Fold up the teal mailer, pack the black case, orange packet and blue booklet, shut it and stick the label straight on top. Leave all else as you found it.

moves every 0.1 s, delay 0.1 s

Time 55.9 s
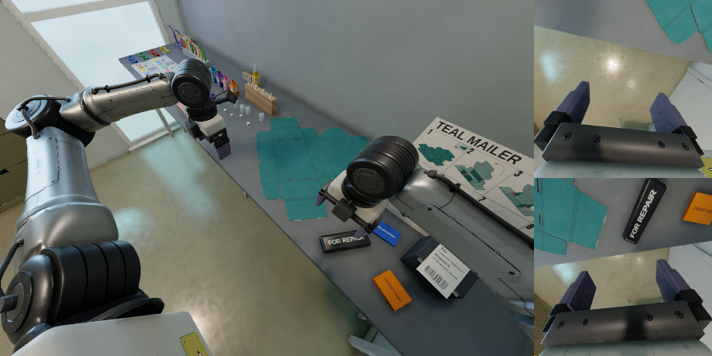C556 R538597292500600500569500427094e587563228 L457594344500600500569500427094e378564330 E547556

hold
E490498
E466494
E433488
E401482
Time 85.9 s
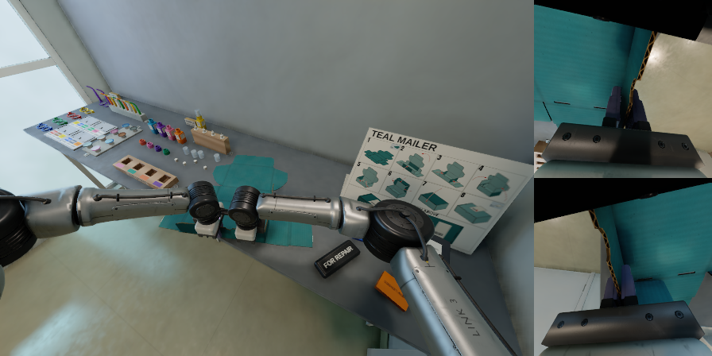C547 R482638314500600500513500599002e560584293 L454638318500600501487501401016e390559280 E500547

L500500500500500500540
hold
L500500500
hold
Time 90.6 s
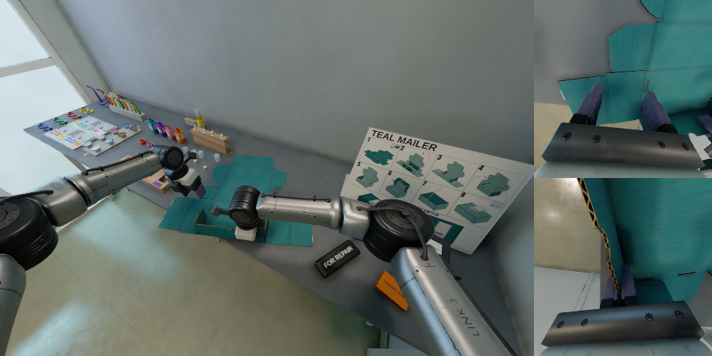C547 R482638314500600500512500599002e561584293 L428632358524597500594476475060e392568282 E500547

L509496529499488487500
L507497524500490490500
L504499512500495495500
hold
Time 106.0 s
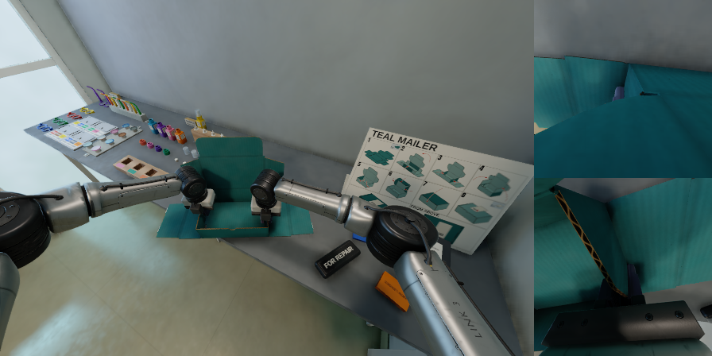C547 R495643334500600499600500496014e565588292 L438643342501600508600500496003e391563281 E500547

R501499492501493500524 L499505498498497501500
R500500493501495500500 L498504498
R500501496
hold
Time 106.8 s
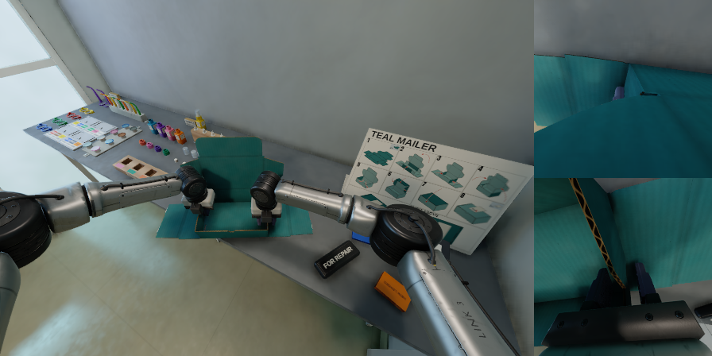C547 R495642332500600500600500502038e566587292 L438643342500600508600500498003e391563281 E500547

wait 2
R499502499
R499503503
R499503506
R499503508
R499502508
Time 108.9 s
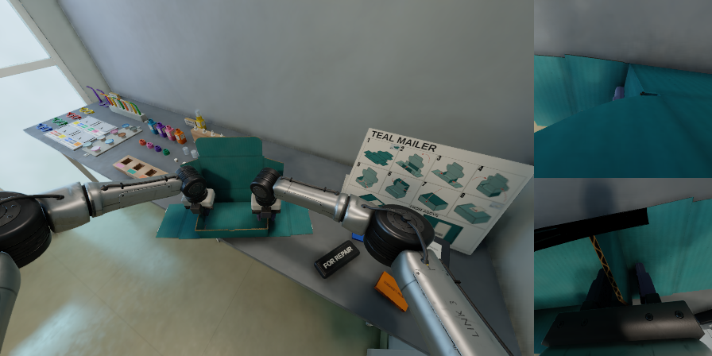C547 R495643335500600500600500502038e565587292 L438643342500600508600500498003e391563281 E500547

R500495483500500500494
R500499489 L498505498
R499503497500500500490 L499505497499498500500
R499505503 L499506497
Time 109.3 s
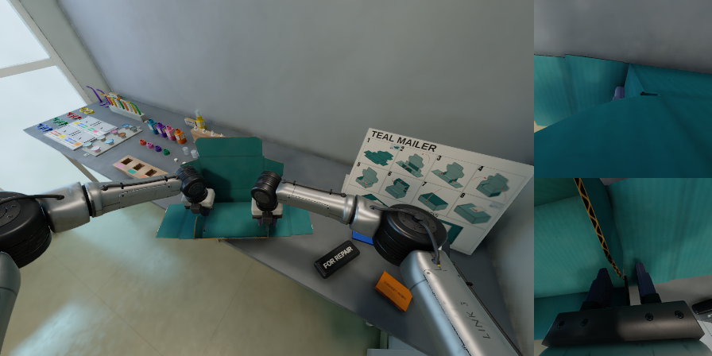C547 R495641330500600500600500503038e567587292 L438643342500600508600500499003e391563281 E500547

R499507506 L499506496498498500500
R499508507 L499507496
R499508508 L499507496498498500500
R499507506500500500492
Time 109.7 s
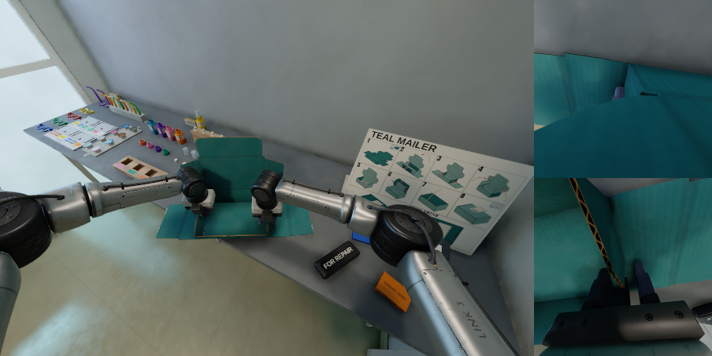C547 R495642333500600500600500503028e565588292 L439643342500600508600500500003e391563281 E500547

R499506504
R499505503
R499504502
hold
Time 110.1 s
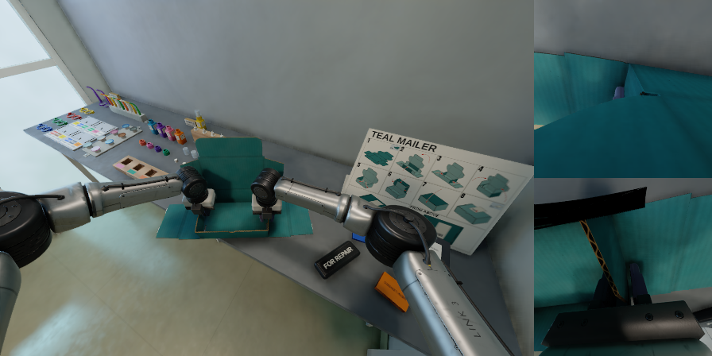C547 R495643336500600499600500503024e563588292 L439643342500600508600500501003e391563281 E500547

hold
R500502499501500500476
hold
R500502498500500500500
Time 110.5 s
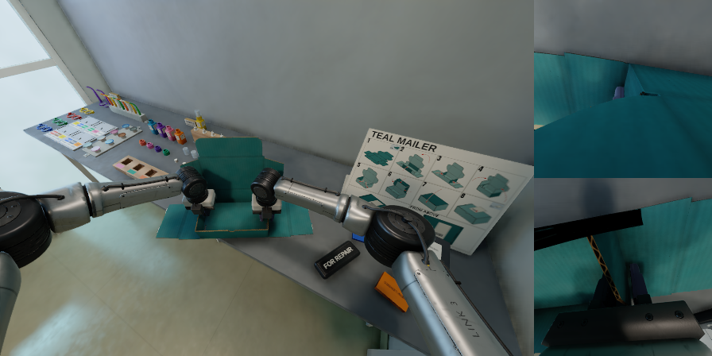C547 R495643336500600500600500503024e563588292 L439643342500600508600500501003e391563281 E500547

hold
hold
hold
hold
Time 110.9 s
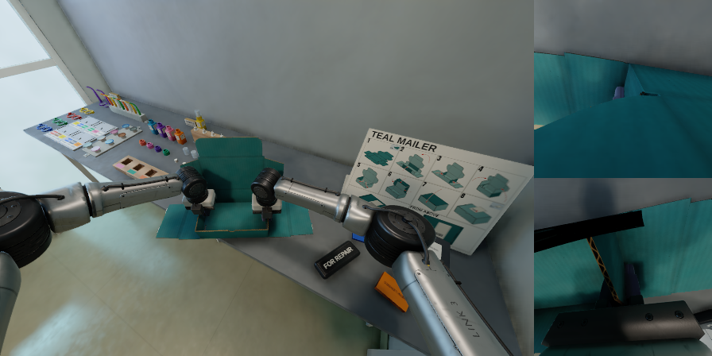C547 R495643337500600500600500503003e563588292 L439643342500600508600500501003e391563281 E500547

hold
hold
hold
R500501498
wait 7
R500501498500500500528
hold
hold
hold
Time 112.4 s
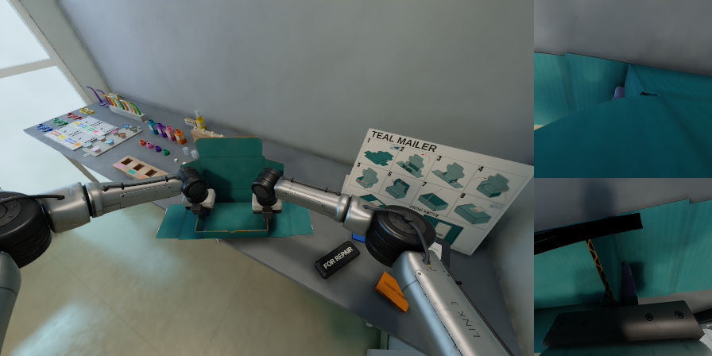C547 R495643336500600500600500503002e563588292 L439643342500600508600500501003e391563281 E500547

hold
hold
hold
hold
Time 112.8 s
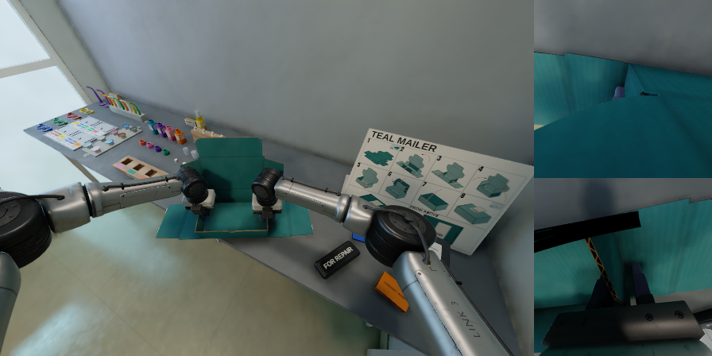C547 R495643336500600500600500503030e563588292 L439643342500600508600500501003e391563281 E500547

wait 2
R499500498
R499496494503500500500
R499492489505500500500
R500493486506500500500
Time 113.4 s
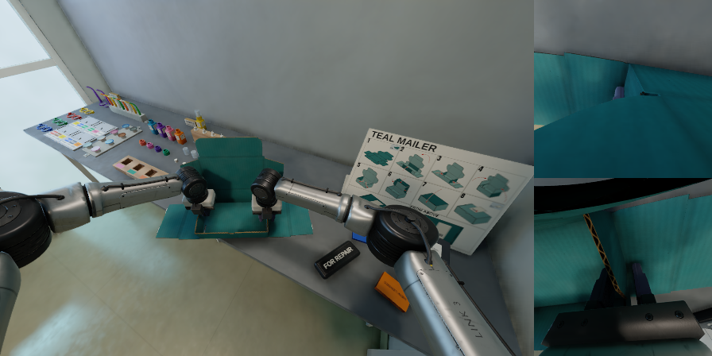C547 R495641334500600504600500503030e566587292 L439643342500600508600500501003e391563281 E500547

R500496484506500500500
R500497483506500500500
R501499484506500500500
R500504491
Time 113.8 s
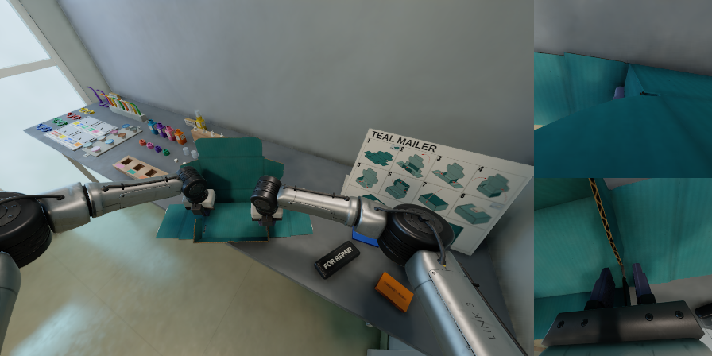C547 R495639328500599513600500503030e571586291 L439643342500600508600500501003e391563281 E500547

R500509500
R500511507500500500500
R500512510
R500513511
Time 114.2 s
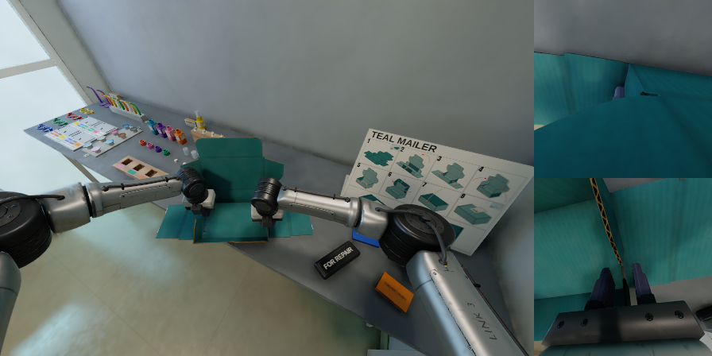C547 R495640332500599513600500503030e570586291 L439643342500600508600500501003e391563281 E500547

R499513511501500500497
R500512508501500500500
R500510505
hold
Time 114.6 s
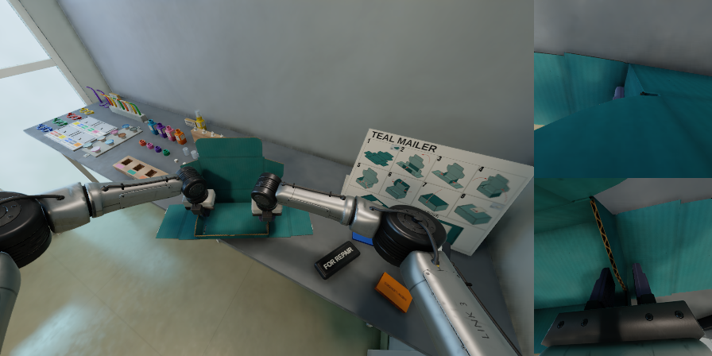C547 R495641336500599513600500503030e567587291 L439643342500600508600500501003e391563281 E500547

hold
hold
hold
R500498493505500500503
R500491488510499500500e512490500
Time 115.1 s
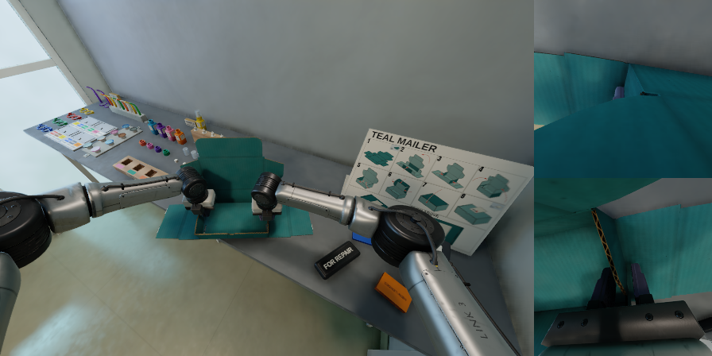C547 R495641336500599515600500503027e568587291 L439643342500600508600500501003e391563281 E500547

R500490483513499501500
R500494481512500501500
R500502489508500500500
R500510500
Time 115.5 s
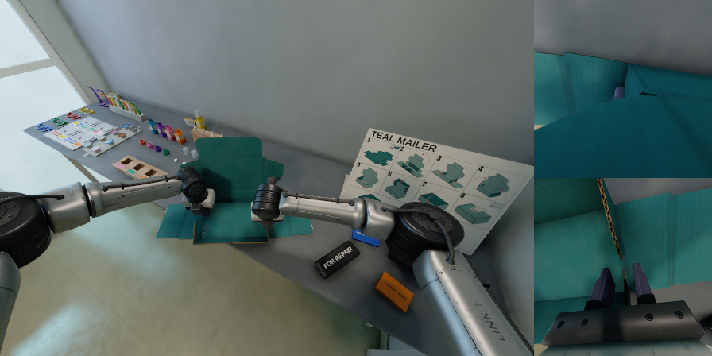C547 R495637331498595530600500504030e573584291 L439643342500600508600500501003e391563281 E500547

R500513507
R500513509
R500514508
R500514507501500500497
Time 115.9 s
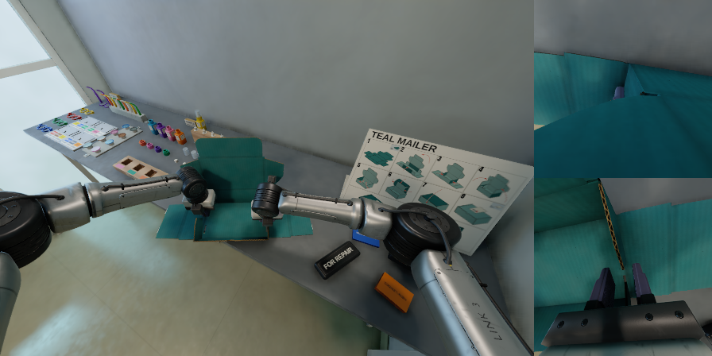C547 R495638335499595530600500504030e571585291 L439643342500600508600500501003e391563281 E500547

R500513504
R500512501
R500511499
R500510497
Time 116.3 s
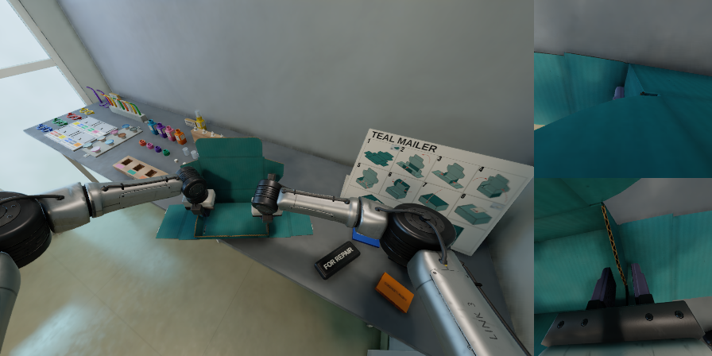C547 R495639338498595530600501504027e570586291 L439643342500600508600500501003e391563281 E500547

hold
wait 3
R500497495499500499507
R501486494497501499500
R501483492498501500500
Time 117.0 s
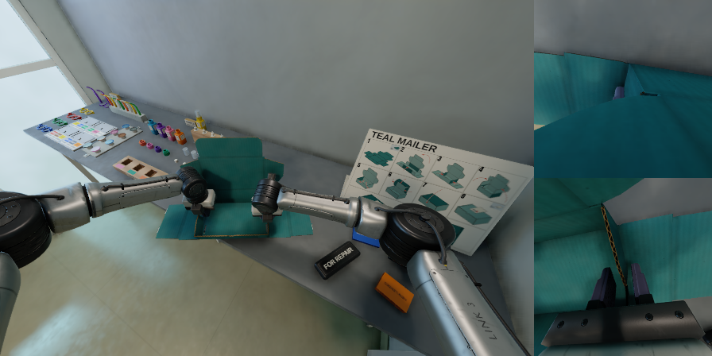C547 R495638337499596528600500503027e570584292 L439643342500600508600500501003e391563281 E500547

R501489487e506491500
R500498480
R500503478
R500505484499500500500
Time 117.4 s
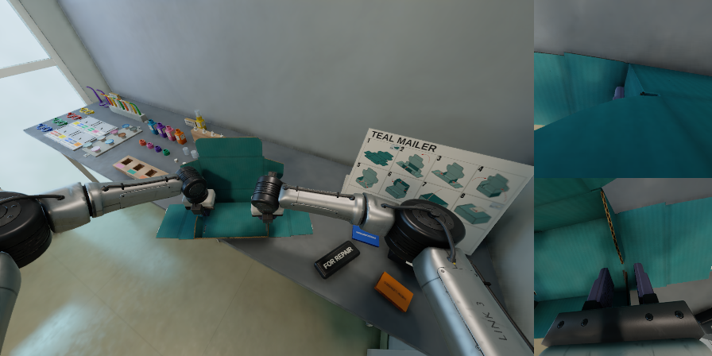C547 R495634331499596527600500503034e573583291 L439643342500600508600500501003e391563281 E500547

hold
hold
hold
R499508500
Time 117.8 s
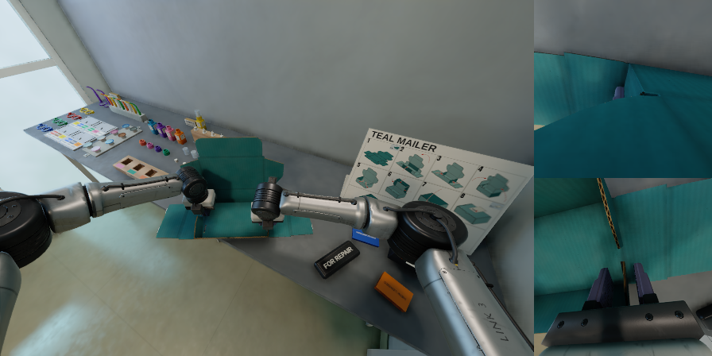C547 R495635329499597526600500503034e573583291 L439643342500600508600500501003e391563281 E500547

R499515501
R499514500
R499508500
R500504503
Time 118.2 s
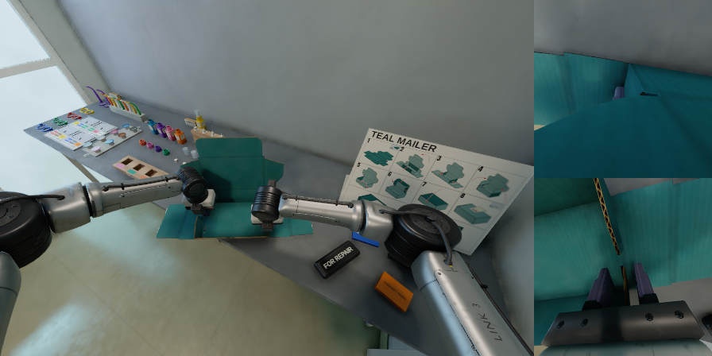C547 R495639329499597526600500503034e573586291 L439643342500600508600500501003e391563281 E500547

R500505506
R500506509
R499507511500500500492
R499508512
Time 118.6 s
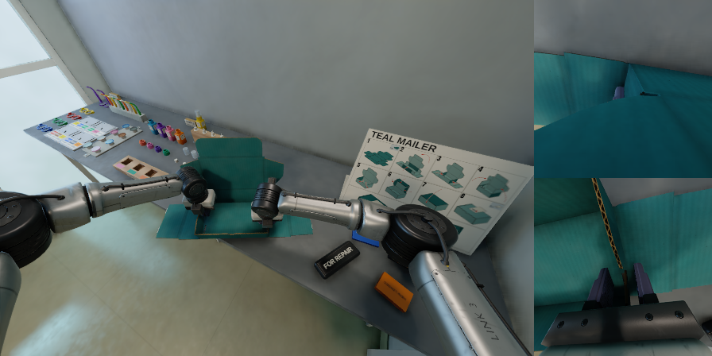C547 R495640334499597525600500503034e571586291 L439643342500600508600500501003e391563281 E500547

R500508510
hold
R500504500
hold
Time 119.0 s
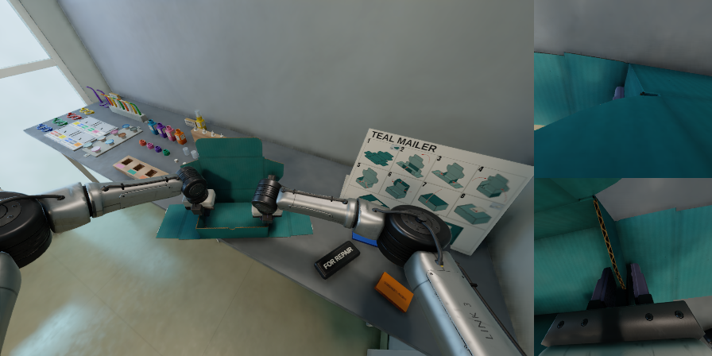C547 R495642337499597525600500503026e569587291 L439643342500600508600500501003e391563281 E500547

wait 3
R500503497501500500474
hold
R499503498
hold
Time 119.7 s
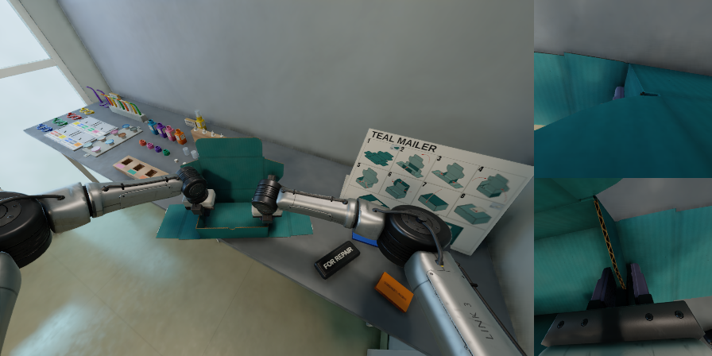C547 R495642337499597526600500503026e569587291 L439643342500600508600500501003e391563281 E500547

hold
R500503497
hold
hold
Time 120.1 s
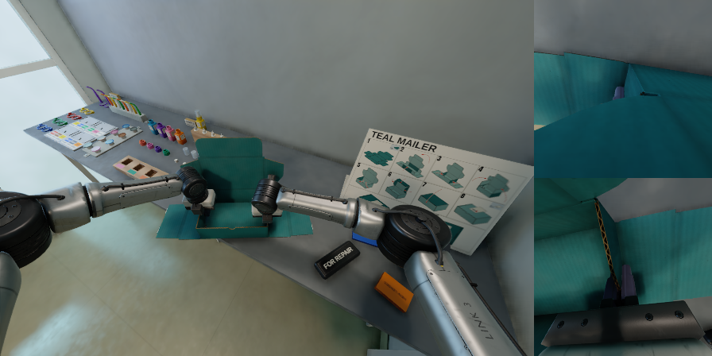C547 R495641337499597526600500503003e569587291 L439643342500600508600500501003e391563281 E500547

hold
hold
L499501498500500500500
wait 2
L500501498
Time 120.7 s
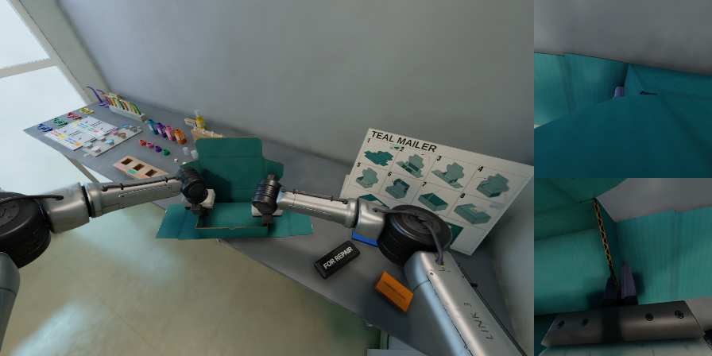C547 R495641337499597526600500503002e569587291 L439643342500600509600500501003e391563281 E500547

L500501499500500500500
hold
hold
hold
L499501498500500500513
R499504498
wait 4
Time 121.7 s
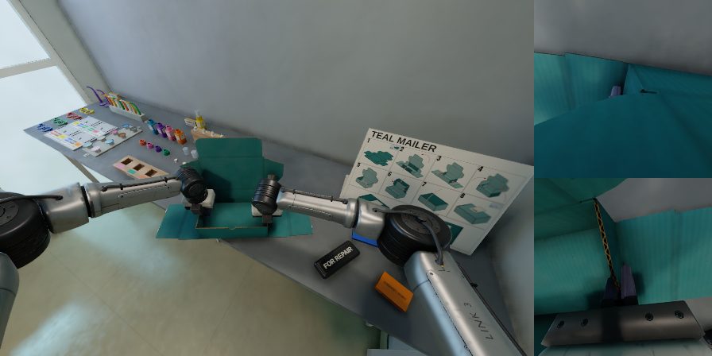C547 R495641337499597526600500503002e569587291 L439643342500600509600500501016e391563281 E500547

hold
R499504499
L500498498498500500500
L499484497497499501500
L498469497
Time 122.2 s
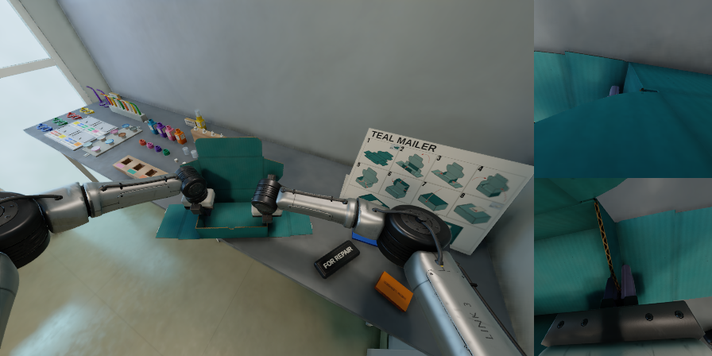C547 R495641337499596526600500503002e569587292 L439640341500600507600500501016e390562281 E500547

L498459497499500500500
L495460497499500499500e492478491
L483471496499500496500
L468485493499500492500
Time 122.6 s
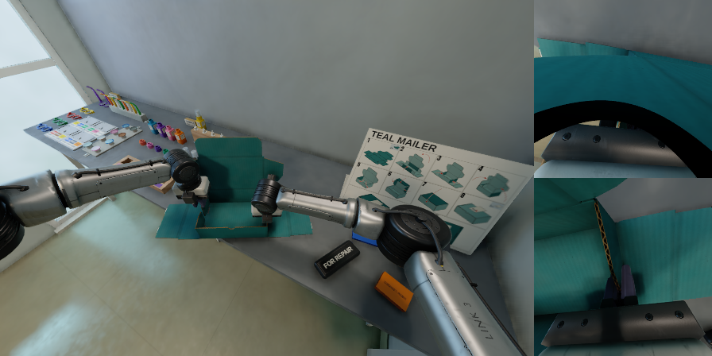C547 R495641337499597526600500503002e569587292 L435624340502600506600498502016e386554276 E500547

L454498490498500489500
L446506490498500487500
L443510490498500486500e464517469
L443509490498500485500e469517470
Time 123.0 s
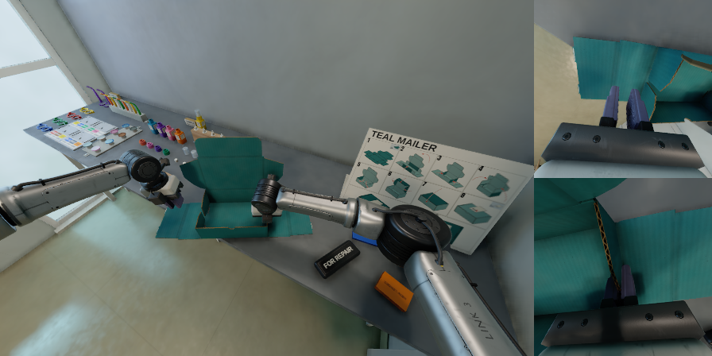C547 R495641337499597526600500503002e569587292 L413625336521598503598479502016e369560263 E500547

L443509490498499486500e474517472
R500504499500500501500 L448511490498499487500e481515478
R501504499500500503500 L469517494e491514489
R502504499499500507500 L489523498499500498500e499513499
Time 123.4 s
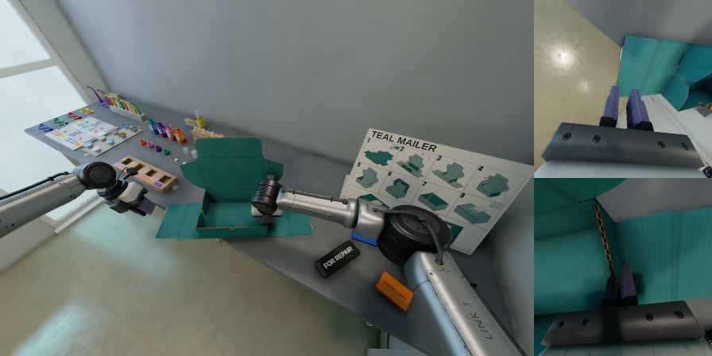C547 R495641337498597526600502503002e570587292 L393630333537593501593463503016e361567254 E500547

R502504499500500509500 L499526499e502511503
R502503500500500508500 L500524499e503509504
L499515499
L500504500
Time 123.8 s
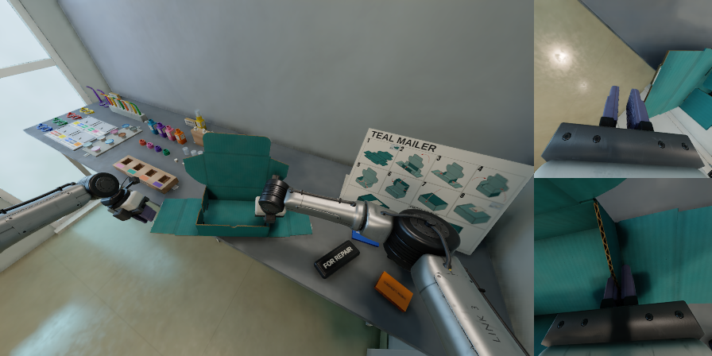C547 R495641337488596526599512503002e574589290 L392639333538593501593462503016e362571256 E500547

hold
R500504500500500501500
hold
hold
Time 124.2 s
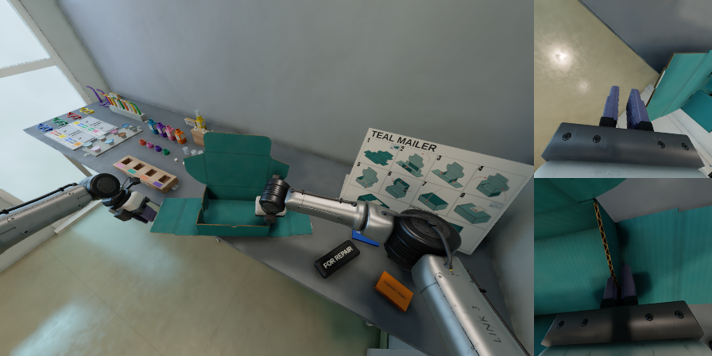C547 R495641337488596526599512503002e574589290 L392639333537593501593463503016e362571256 E500547

L501500500
L507501500
L513501500
L514498500
L511493500
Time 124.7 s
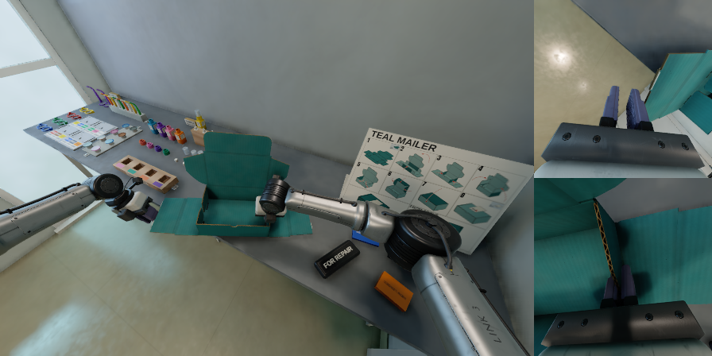C547 R495641337488596526599512503002e574589290 L396639333537593501593463503016e363571257 E500547

L508488500
L510484500
L511481500
L513480500
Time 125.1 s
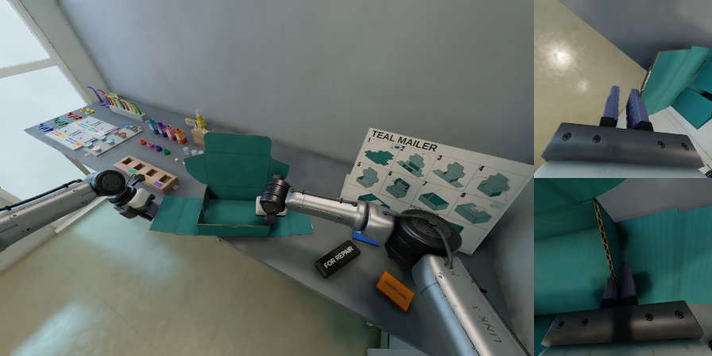C547 R495641337489596526599511503002e574589290 L399633333537593501593463503015e363568256 E500547

R500504499500500499500 L515479500e502488502
R500504499500500497500 L519479500e503488503
R499504499500500496500 L522481501e504488503
R499504499500500496500 L525484500500500500500
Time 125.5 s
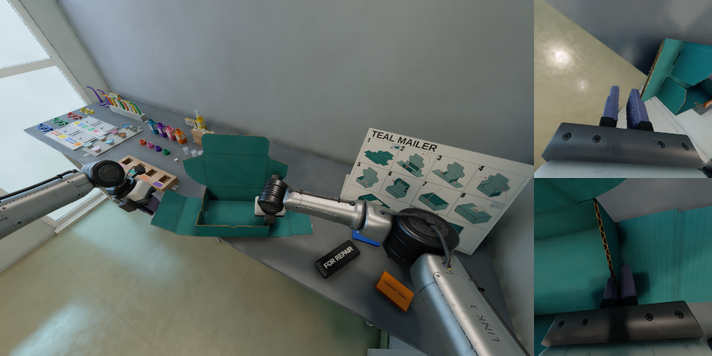C547 R495641337492596526600508503002e573588291 L404625333537593501593463503016e363564257 E500547

R499504499500500495500 L526486501500500501500
R500504499500500496500 L527488501500500501513
L528488500
R500504499500500499500 L530488500500500500524
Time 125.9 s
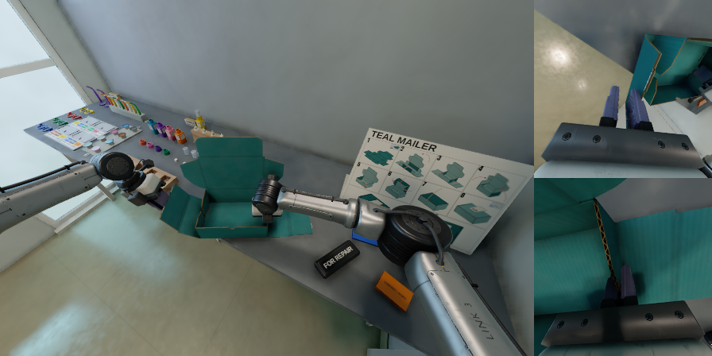C547 R495641337499597526600500503002e570587292 L416618334536593501593464503016e367560261 E500547

L531492500500500501500
L532498500500500501536e513492512
L531504500
L529510500500500501534
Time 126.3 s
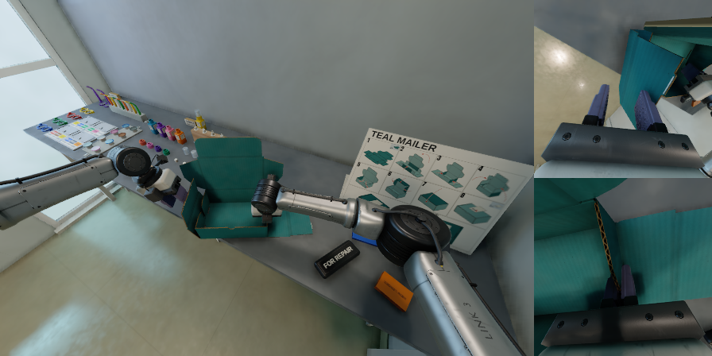C547 R495641337499597526600500503002e569587292 L430615334535594501594465503051e372557266 E500547

L525517500
L520522500
L516523499
L513521499
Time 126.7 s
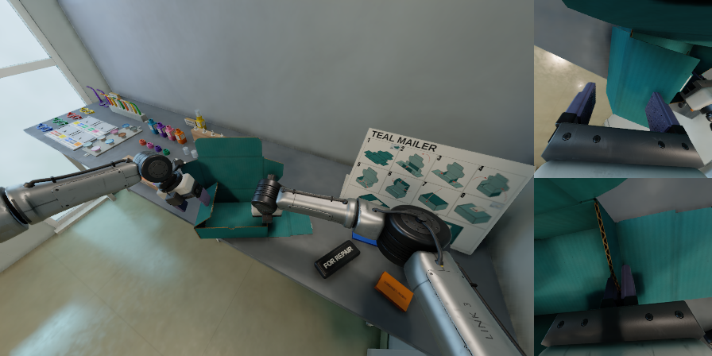C547 R495641337499597526600500503002e569587292 L440623334535594501594465503080e377561271 E500547

L507514499
hold
hold
hold
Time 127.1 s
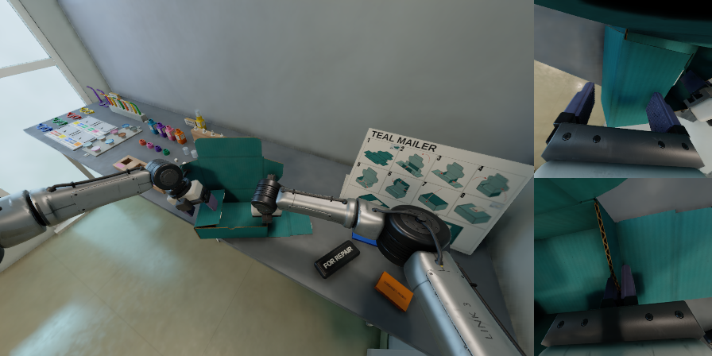C547 R495641337499597526600500503002e569587292 L442627334535594501594465503080e378562272 E500547

L501502498499500508484e509491506
L502505498499500515478
L502510498499500518500
L500515499499500518473e523489514
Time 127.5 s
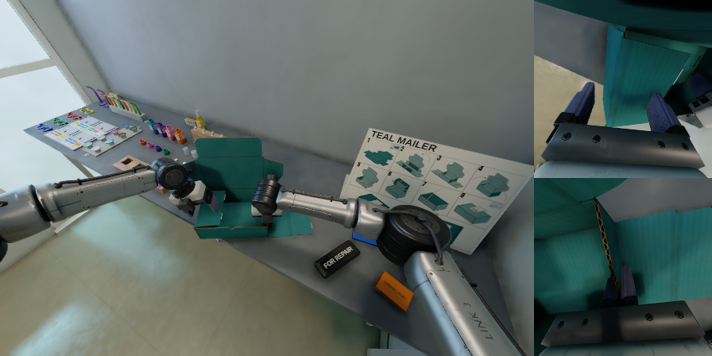C547 R495641337499597526600500503002e569587292 L443629334522598501598478503079e383558275 E500547

L498517499500500517500
L495518499500500517483
L492521499499500517500
L491521499499500516496
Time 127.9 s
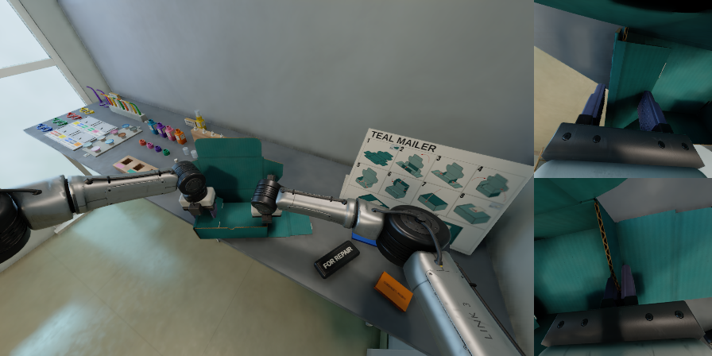C547 R495642337499597526600500503002e569587292 L442636334496600500600504504048e393556281 E500547

L493515498
L495508498
L496503499
L498501499
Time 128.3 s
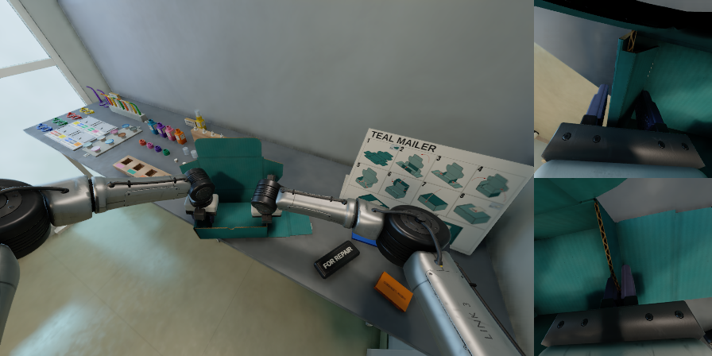C547 R495642337499597526600500503002e569587292 L439641334485599500599515504044e395558282 E500547

L499500499500500499500
L499500499500500499465
hold
hold
